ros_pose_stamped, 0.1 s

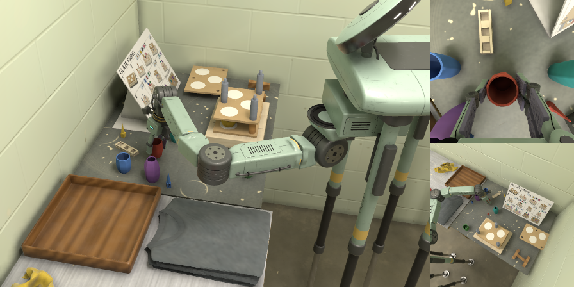R 756 -279 58, 17 -17 -97, -70 -71 0, 51. Base. Camera 686 1216 1158, -8 -80 -59, -100 8 3
pose: {position: {x: 0.7565, y: -0.2786, z: 0.0584}, orientation: {x: 0.918, y: -0.376, z: 0.113, w: 0.046}}
gripper: {position: 0.0514}
base: {forward: 0.0000, left: 0.0000, turn_left: 0.000}

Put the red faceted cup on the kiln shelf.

pose: {position: {x: 0.7409, y: -0.2822, z: 0.0934}, orientation: {x: 0.918, y: -0.377, z: 0.112, w: 0.045}}
gripper: {position: 0.0418}
